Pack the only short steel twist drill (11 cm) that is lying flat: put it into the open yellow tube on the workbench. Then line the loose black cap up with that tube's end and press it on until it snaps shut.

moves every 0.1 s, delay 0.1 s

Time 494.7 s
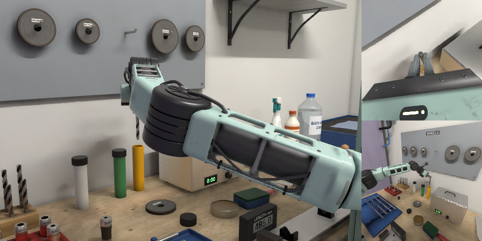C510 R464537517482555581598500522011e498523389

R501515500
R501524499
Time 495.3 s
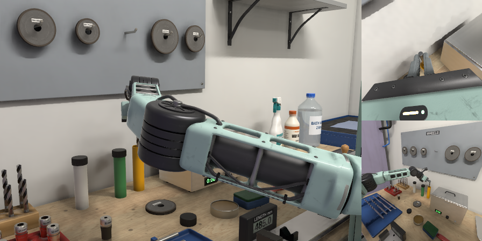C510 R464549517482555581598500522011e496529387

R501529499
R501523499
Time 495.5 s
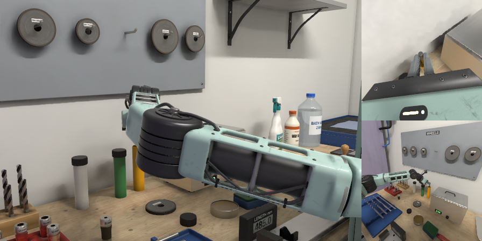C510 R465557517482555581598500522011e495532387

R502516500500500500510
R502508500500500500509
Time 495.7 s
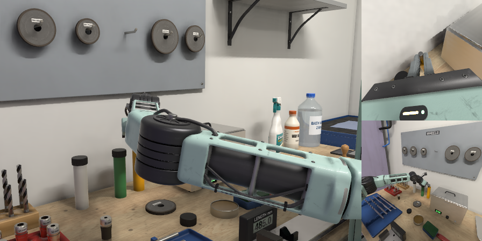C510 R464562517482555581598500522011e494535386

hold
hold
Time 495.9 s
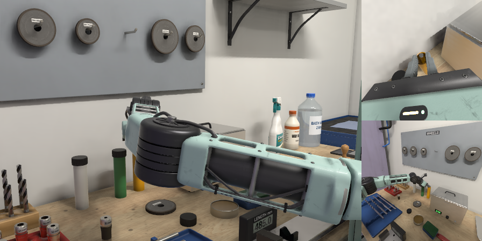C510 R465564517482555581598500522021e494536386

hold
hold
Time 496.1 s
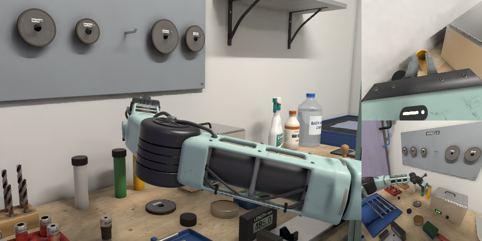C510 R465563517482555581598500522020e494536386

hold
hold
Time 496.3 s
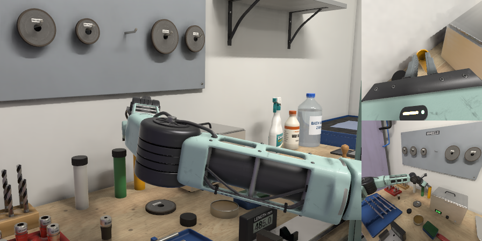C510 R465563517482555581598500522020e494536386

R504492496
R508486490499499500512
R515492478497495498500
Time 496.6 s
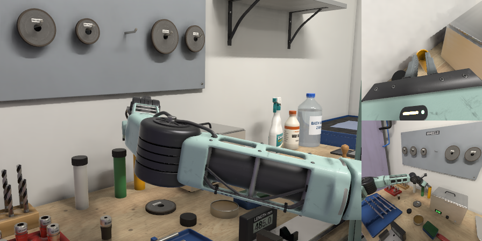C510 R465563517482555581598500522020e494535385

R522504468494490496518
R526512461493487495500e501476472
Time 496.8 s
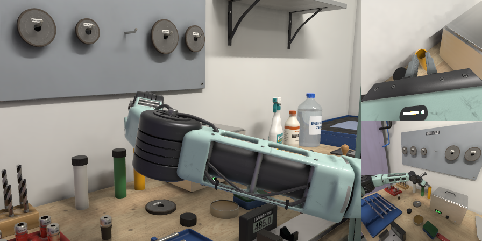C510 R468560513480557580597499525020e494531382

R528515458492487495510
R529519456491486495500
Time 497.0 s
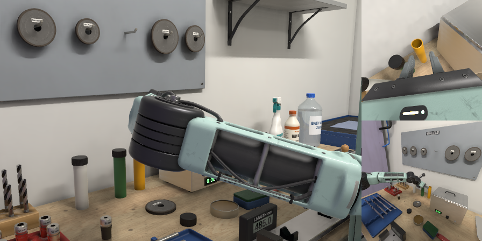C510 R473563505475561575594498533038e494525376

R530518457491486495507
R530518457491486494500
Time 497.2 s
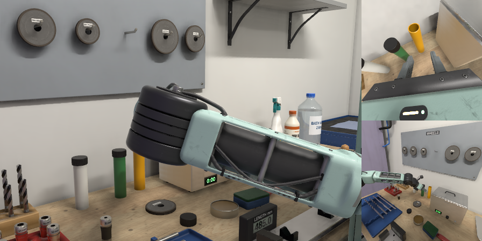C510 R478567496470566569590497543044e495521370

R529518456490486494505e505485487
R530519456490486494500
